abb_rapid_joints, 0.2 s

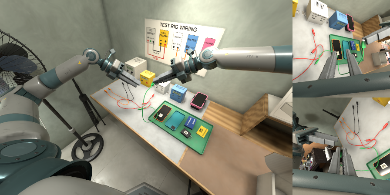R joints 108 18 -110 94 -31 30 21, 588 169 1117, -9 81 -58, 31 -53 -79, 7. L joints 47 69 -34 114 -72 64 31, 571 279 1079, 30 -73 -62, -20 -68 70, 29. Torso joints 721. Base. Head 23 44. Camera 132 34 1450, 66 28 -69, 39 -92 0
T_ROB_R: MoveAbsJ [107.5,17.7,-110.3,94.0,-30.6,30.3,20.9], vmax, fine, tool0;
T_ROB_R: g_MoveTo 7.3;
T_ROB_L: MoveAbsJ [46.9,68.7,-34.5,114.4,-71.5,63.7,31.1], vmax, fine, tool0;
T_ROB_L: g_MoveTo 29.0;
Set_torso [720.6];
Set_base [0.0,0.0,0.0];
Set_head [22.8,43.6];

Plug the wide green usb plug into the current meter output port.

T_ROB_R: MoveAbsJ [103.0,17.7,-114.8,91.2,-26.8,33.2,26.9], vmax, fine, tool0;
T_ROB_R: g_MoveTo 0.5;
T_ROB_L: MoveAbsJ [43.9,64.8,-38.4,119.8,-81.0,57.9,37.5], vmax, fine, tool0;
Set_base [-0.1,0.1,0.0];
